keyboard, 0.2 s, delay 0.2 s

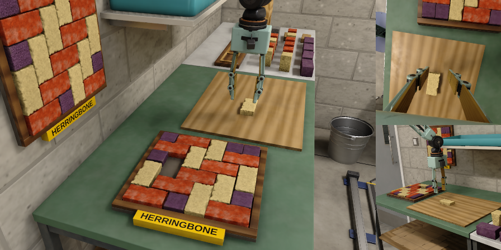R 208 510 1057, -1 100 -2, -95 0 31, 66. Base. Camera 622, 0 52 85, 100 -1 0

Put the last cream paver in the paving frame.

> d10 f15 w19
